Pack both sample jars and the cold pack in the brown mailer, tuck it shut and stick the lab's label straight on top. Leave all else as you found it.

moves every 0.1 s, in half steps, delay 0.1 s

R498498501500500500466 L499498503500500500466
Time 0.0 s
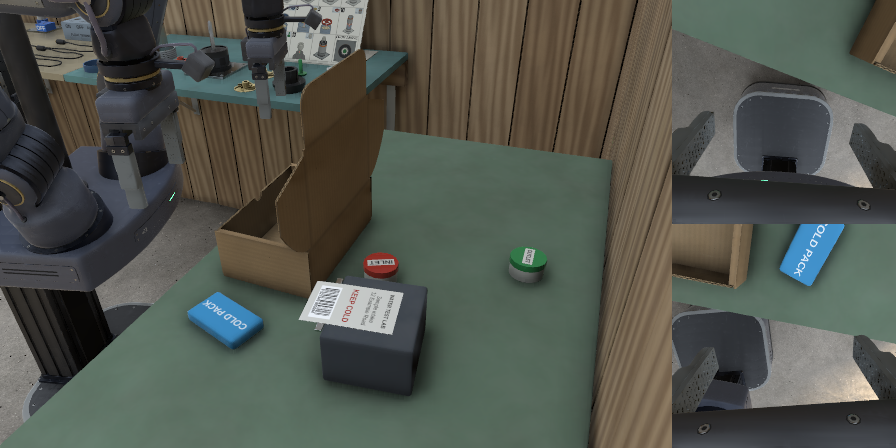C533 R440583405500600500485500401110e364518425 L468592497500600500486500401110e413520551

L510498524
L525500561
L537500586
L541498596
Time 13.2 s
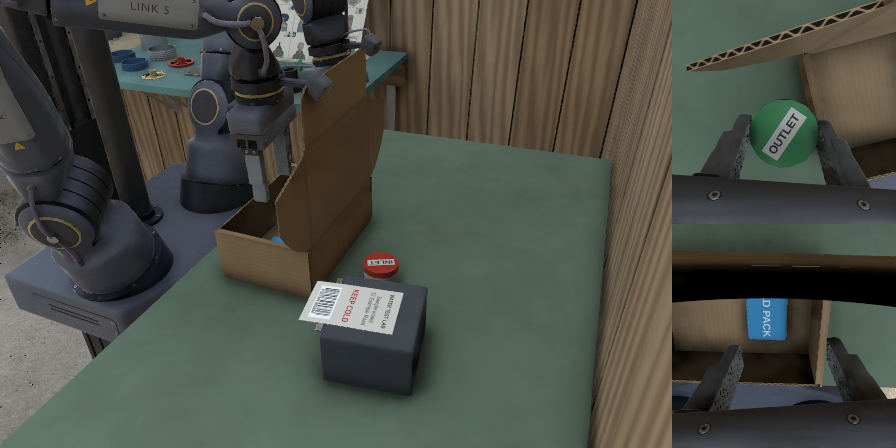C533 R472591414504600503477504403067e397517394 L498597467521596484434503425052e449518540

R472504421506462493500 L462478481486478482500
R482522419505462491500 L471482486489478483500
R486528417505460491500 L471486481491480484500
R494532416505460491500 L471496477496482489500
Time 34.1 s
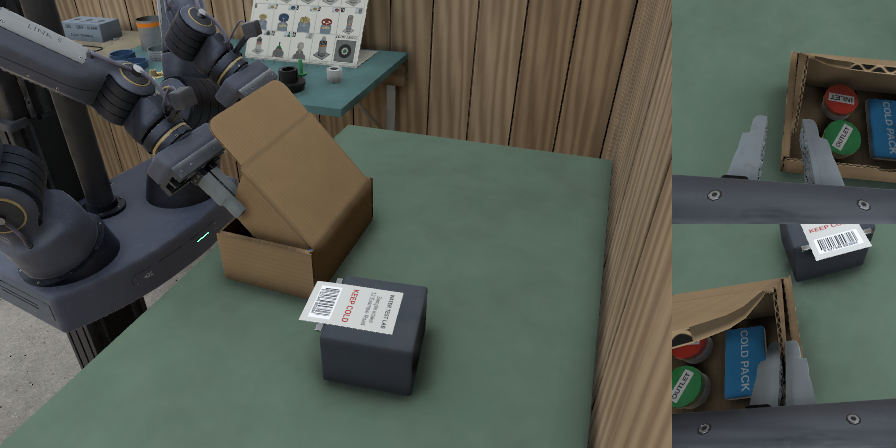C533 R464601416568566468455504411002e366515410 L481593475572566481463513408026e418521554

L531500556539500500500
L533500549538502504500
L533502545536504509500
L535502540536504514500
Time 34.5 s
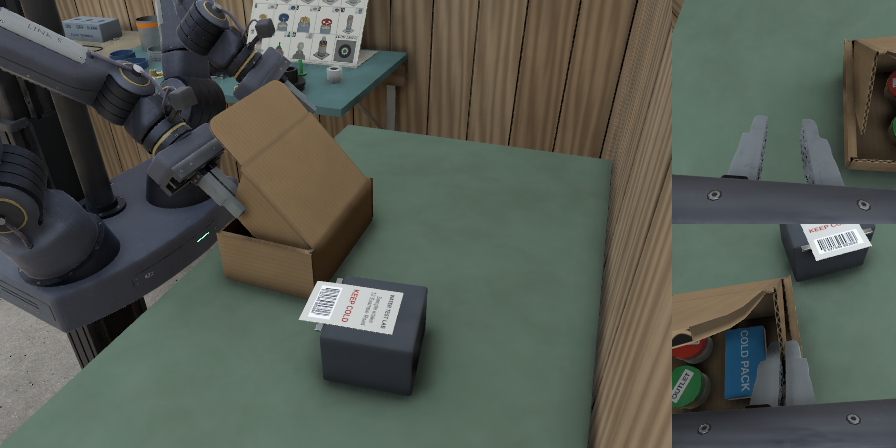C533 R464601416568566468455504411002e366515410 L488594486570571498461536415026e419520553

L538500530533506517500
L540498525530510522500
L537496517525512524500
L535490507523514525500
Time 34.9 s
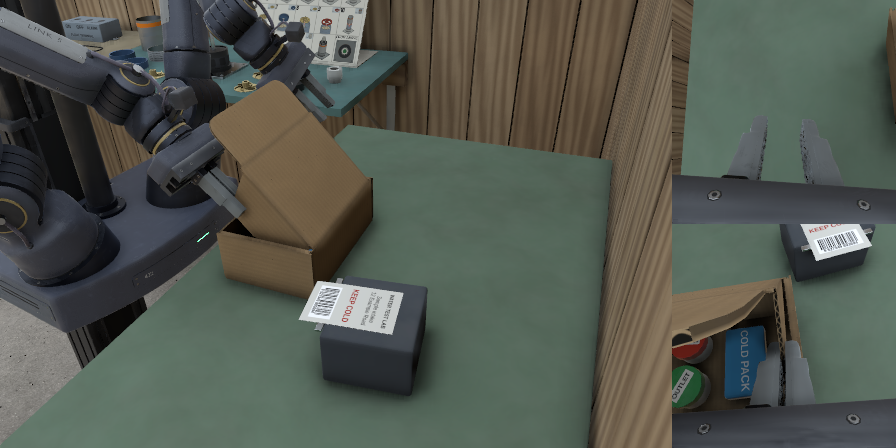C533 R464601416568566468455504411002e366515410 L495594491561579509451546426026e426518549

L531480496521518526500
L522472485517522526500
L508466473512526523500
L500460461507528523474
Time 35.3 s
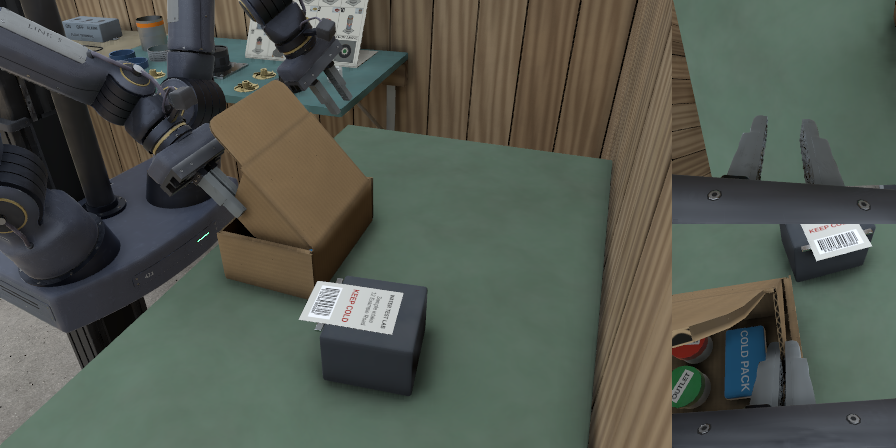C533 R464601416568566468455504411002e366515410 L501589489546588513433544440026e434518545

L491458452503530523500
L485460446500532522500
L479466444498534516500
L478468440495534515500
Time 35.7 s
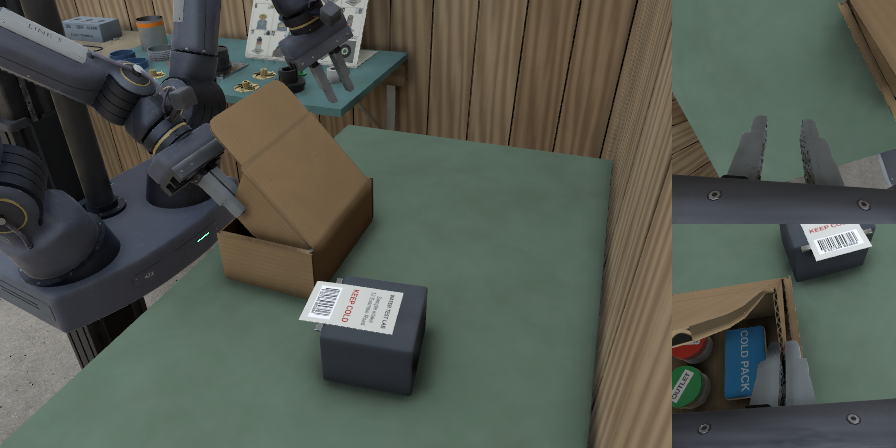C533 R464601416568566468455504411002e366515410 L499581479534594506416533458026e439518542

L475472439493534514500
L474476435490536513500
L472478436487534510500
L467478434485534510500
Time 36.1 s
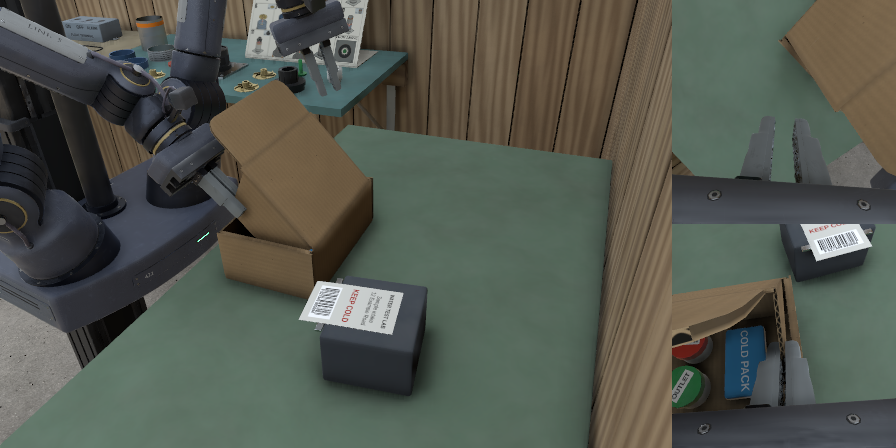C533 R464601416568566468455504411002e366515410 L494576466525597493405523479000e444518539

L462474431482534509500
L459474435481534507500
L454472439481532507500
L451472442482532509500
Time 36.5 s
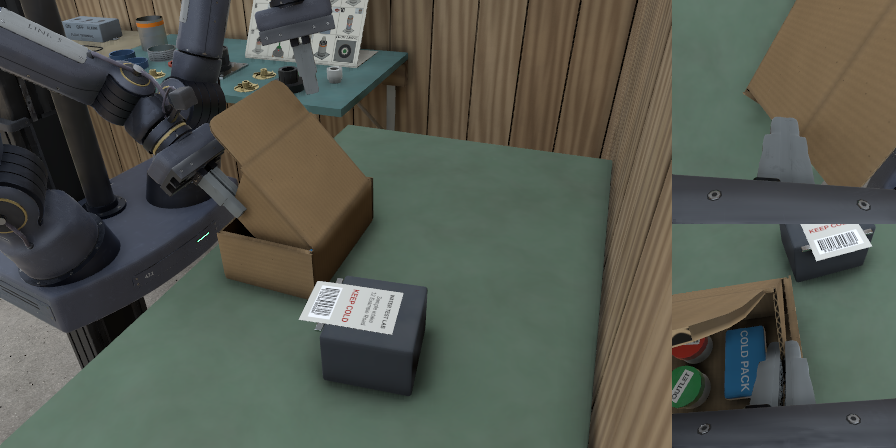C533 R464601416568566468455504411002e366515410 L487571452515596477401516501000e446518537

L447472448483532511500
L445476455483532511500
L444486469486532512500
L442496480489534515500
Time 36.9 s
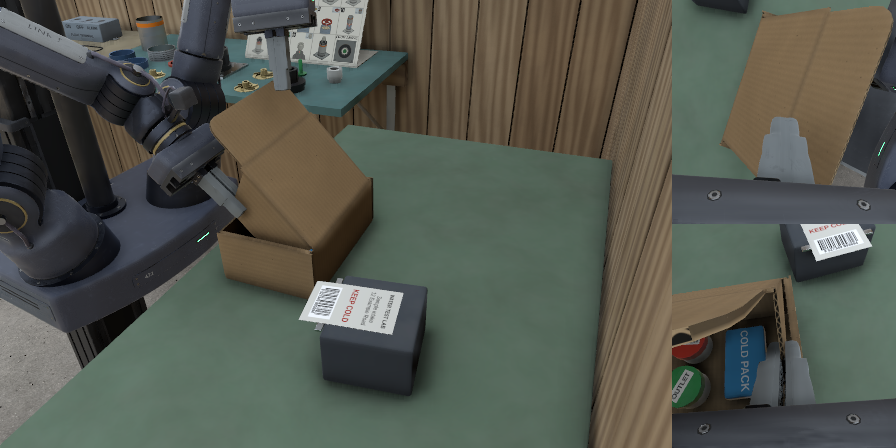C533 R464601416568566468455504411002e366515410 L476566441501593463403510522000e447518536

L447510496493530516500
L456522509497524514500
L474516510499514509500
L490506506500506504500
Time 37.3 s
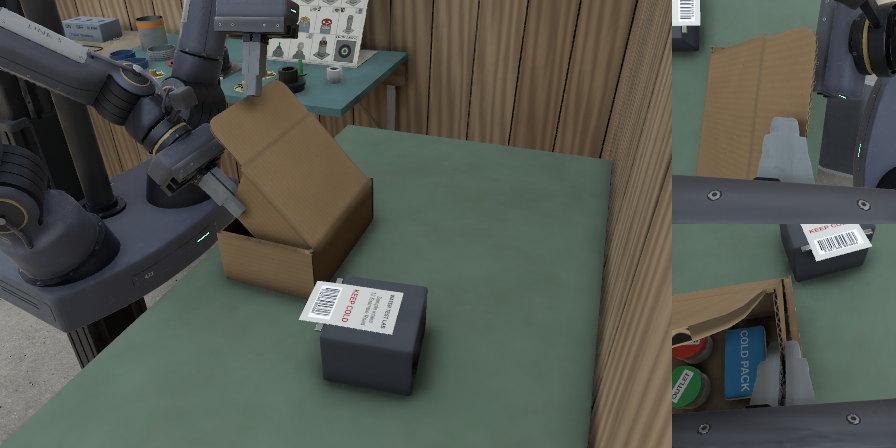C533 R464601416568566468455504411002e366515410 L466569441484591461409501541000e447518536

hold
hold
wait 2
R498498501499500498524
hold
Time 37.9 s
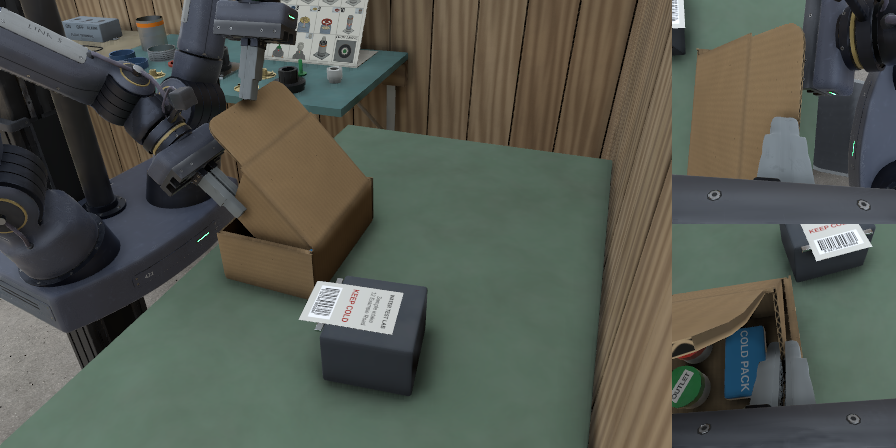C533 R464601416568566468455504411002e366515410 L466569441482591461409500542000e447518536

hold
hold
hold
hold
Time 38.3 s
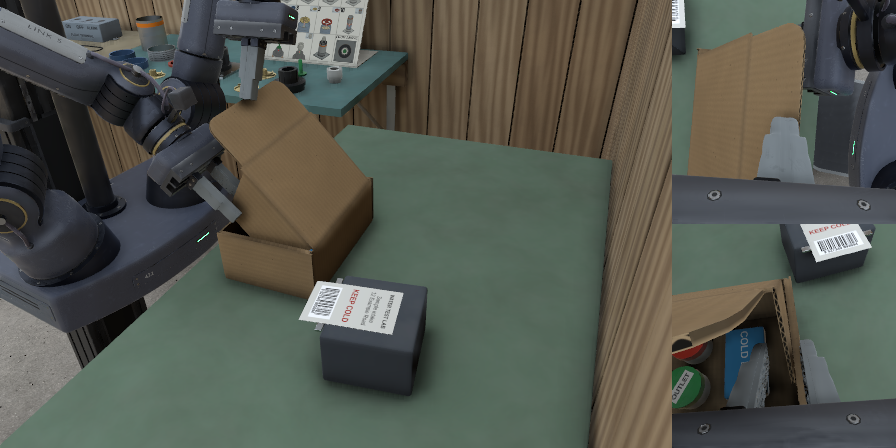C533 R464601416568566468455504411026e366515410 L466569441483591461409500541000e447518536

R491492504
R477478512
R465466516
R460460518
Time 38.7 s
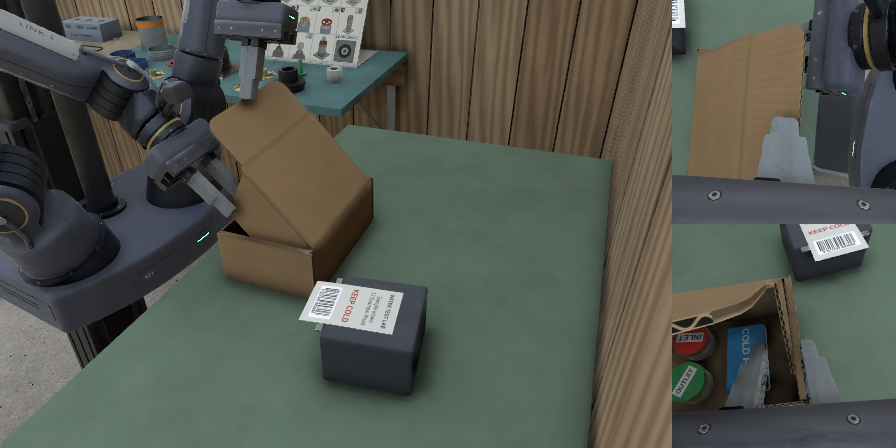C533 R460597418568566468455504411026e360516409 L466569441483591461409500541000e447518536

R458472491500506504500
R454490445500516515500
R456504417503520523500
R463510418507518527500
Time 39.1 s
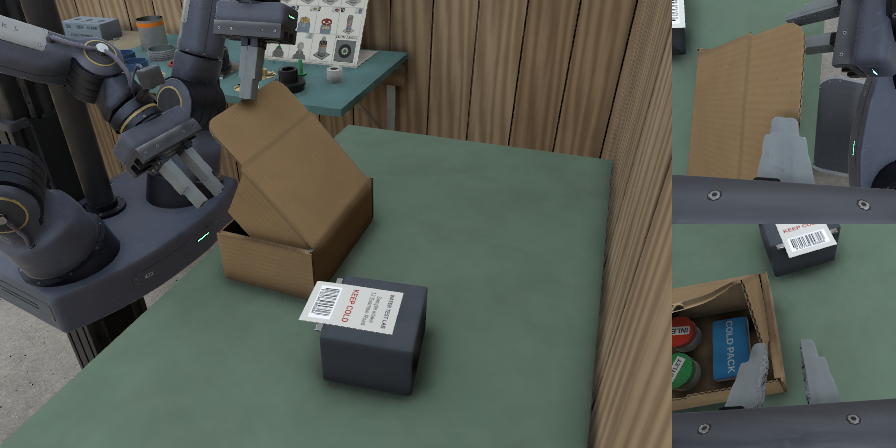C533 R451594409560571463448500415026e350519406 L466569441483591461409500542000e447518536

R475510432509510527500 L489512504
R489508446510504526500 L472532511
R504506457512500525500 L460548518
R517504463514500524500 L458556519
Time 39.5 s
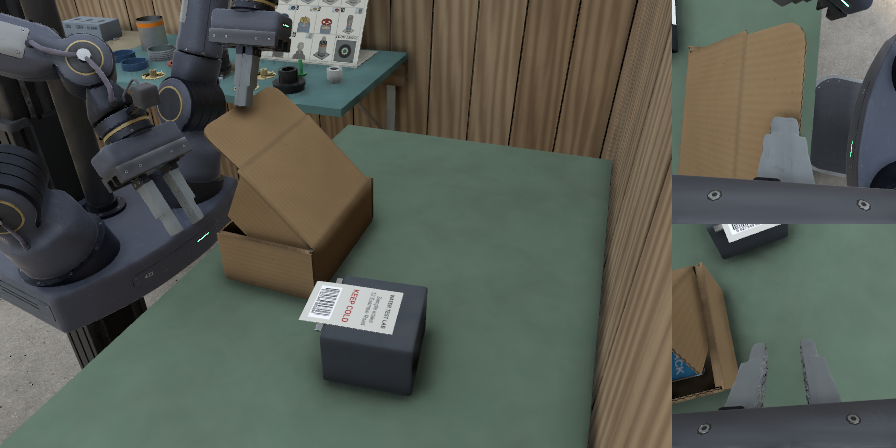C533 R449597397543584467444496417026e351518407 L461574443483591461409500541000e444518539

R535502469516498524500 L463558519
R553500472518496523500 L464560519
R573500484519492520540 L469562515
R589500501520490518540 L473564513
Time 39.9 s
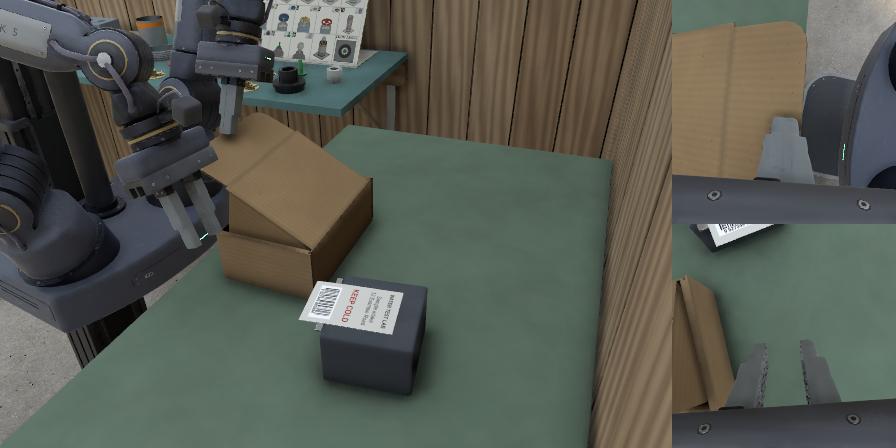C533 R459597391529594480447498415026e369516408 L454587446483590461409500541000e440518541

R598502519521488515540 L477566512
R600502535522486511540 L480566510
R597504547520486507540 L486568508
R590510558521486504534 L490568506
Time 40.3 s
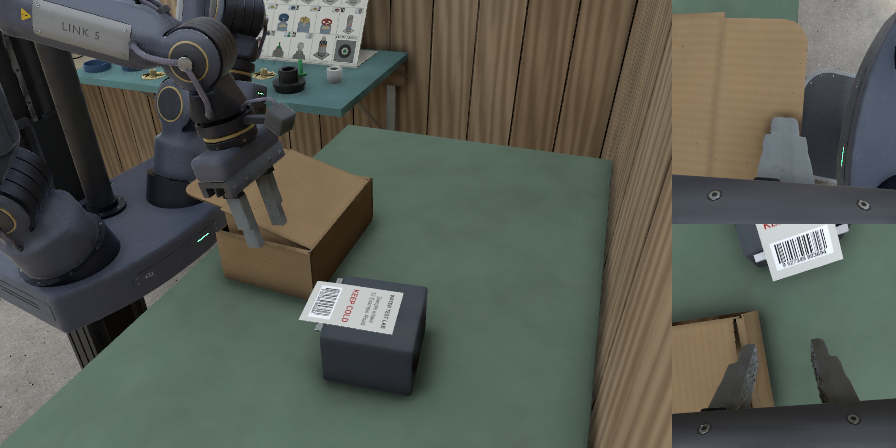C533 R480598397521598497455507411057e393519408 L450601448483590461409500541000e441518540

R583516568520488503500 L493552505
R579524574522490502500 L494524502
R571532581522492502500 L496506501
R560544579522494502500
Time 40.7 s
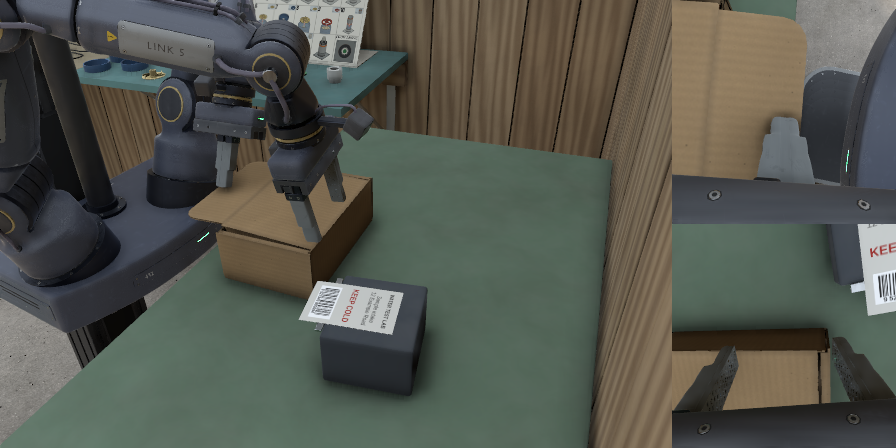C533 R497603412518597514461520410076e410527408 L450608448483590461409500541000e444518538

R543560575523498504500
R522578565520500507500
R506568547514500507500
R498534522506500504500
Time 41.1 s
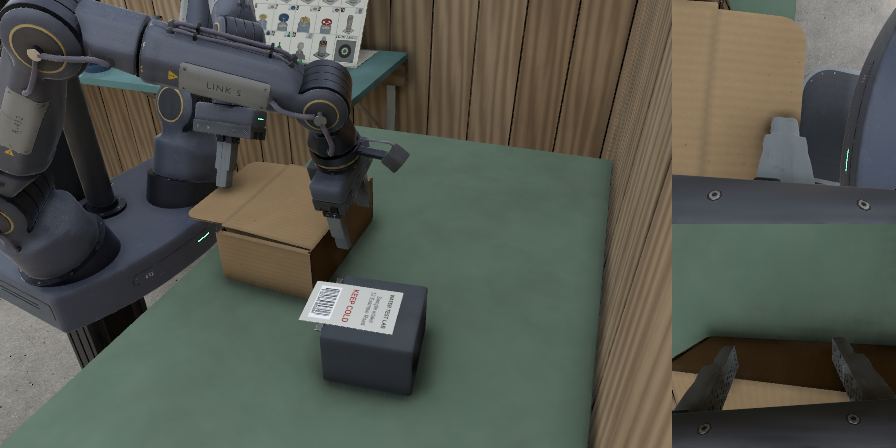C533 R503617426513595527461530413076e422535408 L450608449482591461409500542000e444518538

hold
hold
R497498499
R494498500 L500506500499500498500
R486498503 L504520499497500493500
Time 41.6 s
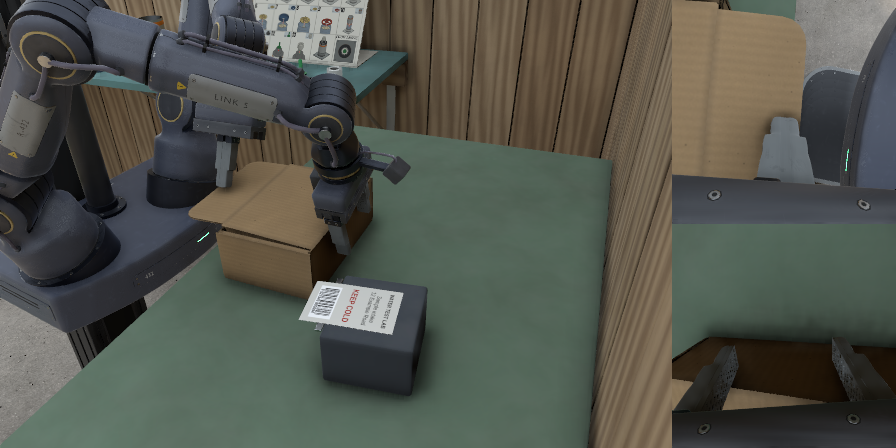C533 R503618426513595528461531413076e422535408 L450608449483591461409500541000e444518538

R484498504 L507530495495500487500
L507534495494500485500
R494500502 L512528493493500481500
L517524493491500478500
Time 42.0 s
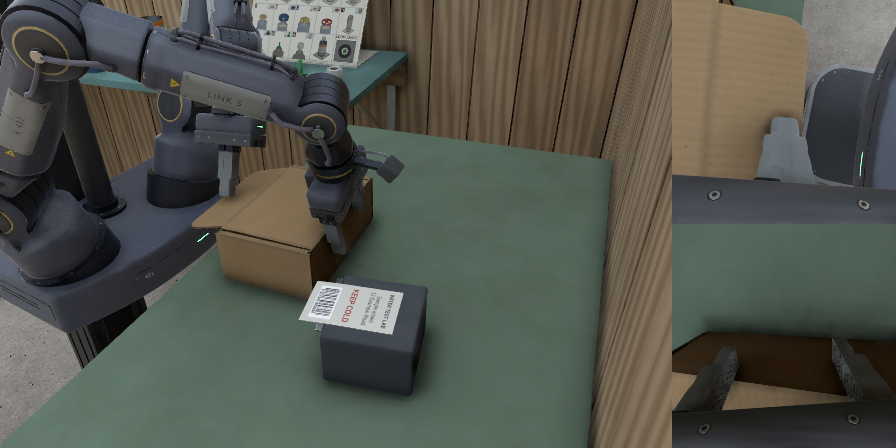C533 R502618427513595528461531413076e421534408 L451615448492590458410511541000e446518537

L519516493488500477500
L520510492488498475500
L522502489487498473500
R493498505501500502500 L522496489487500473500
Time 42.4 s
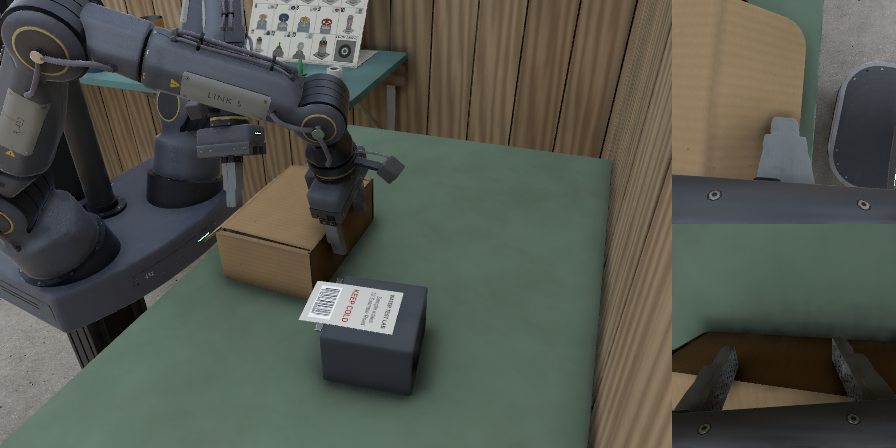C533 R502618426513595527461531413076e421534408 L454618447505587452412527540000e445518536

L522484489489500478500
L523472488491500484500
L522464489496498489500
L518462491
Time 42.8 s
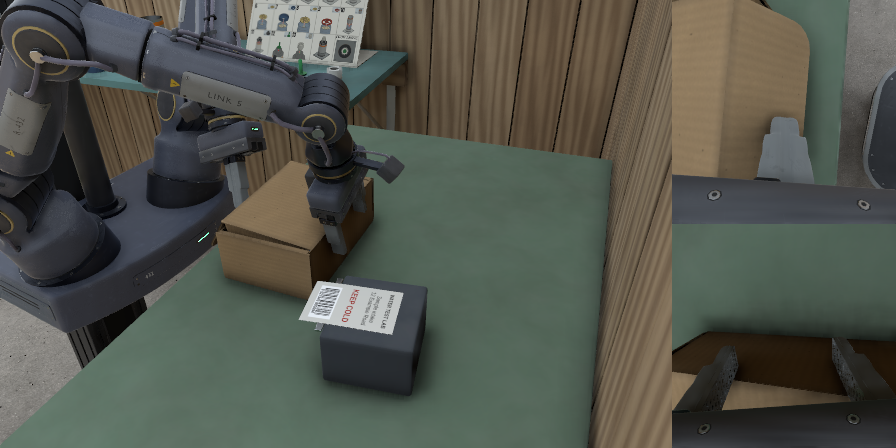C533 R502618427513595528461531413076e420534408 L458614445516583446417541538000e443517538

L514460492499500496500
L514462492
L514462492
L517466493
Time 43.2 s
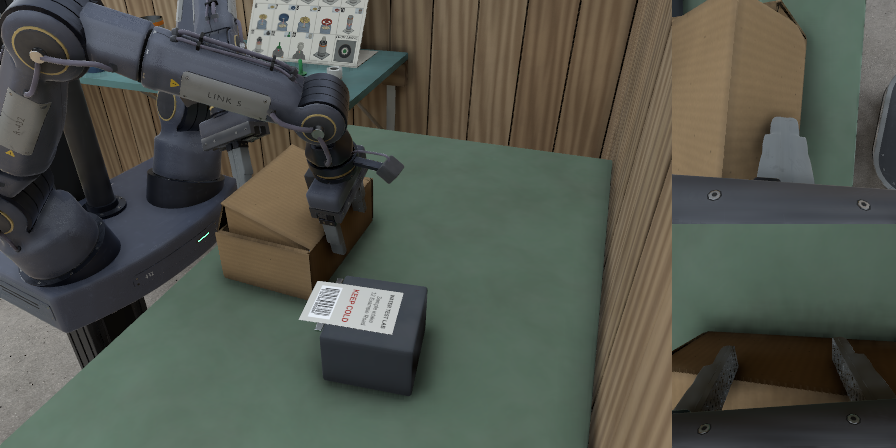C533 R501618427513595528461531413076e420534408 L461608443517583446418542538000e440518541

L517470493
L516476491
L516478491
L518480491
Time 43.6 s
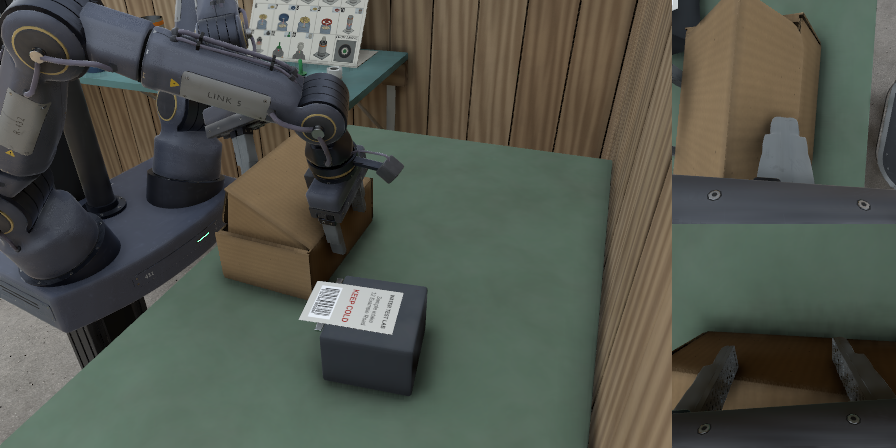C533 R501618427513595528461531413076e420534408 L463602442517583446418542538000e439518542

L515490494
L506502498
L498514501
L496518501
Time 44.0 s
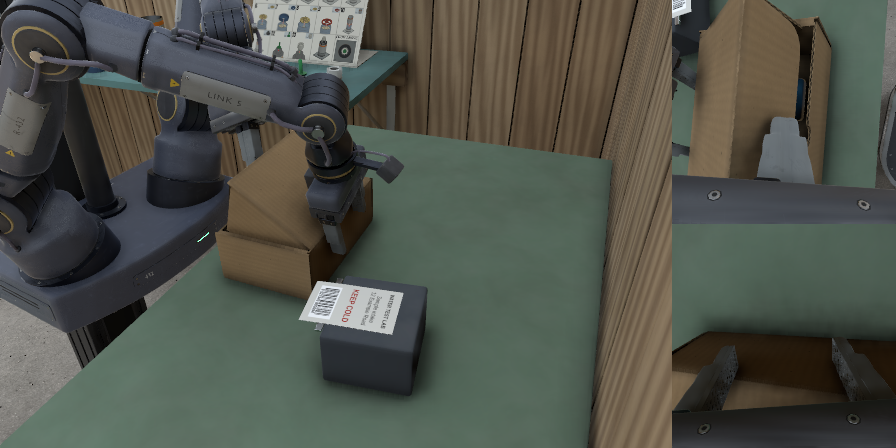C533 R501618427513595528461531413076e420534408 L465601441517582446418542538000e440518541

L496520501
L494518502
L493518503
L493518503
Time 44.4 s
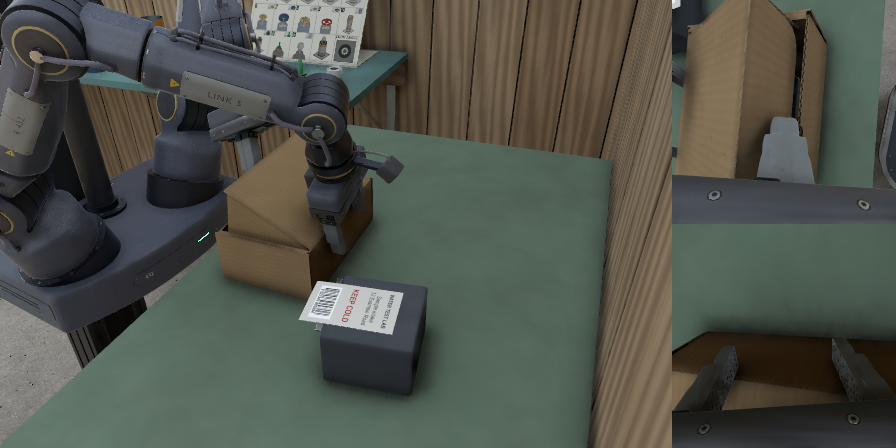C533 R501618427513595528461531413076e420534408 L464605442517582446418542538000e441517540

L494514502
hold
hold
hold
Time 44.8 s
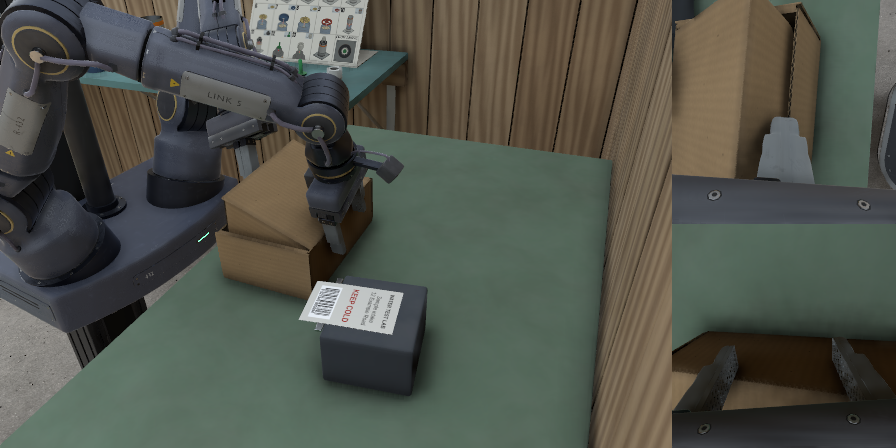C533 R501618427513595528461531413076e420534408 L463608442517582446418542538000e442517539

R507486474495514493500 L486482508501494502500
R518472448491526484500 L473466513502488506500
R522458437491532478500 L477460512506478509500
R522456448493530477500 L490466508509472511500
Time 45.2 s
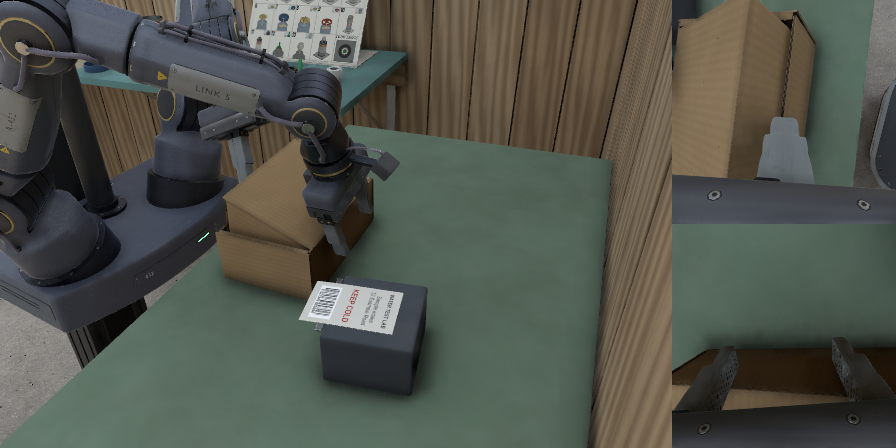C533 R504613418525594521451531418076e416531408 L460602444519584449413539532000e438518543

R523456456497530475500 L500470504512468514500
R524458464500530472500 L500470504512466514500
R524464469501528471500 L499470503510464515500
R522472474506528472460 L501470504510464515500
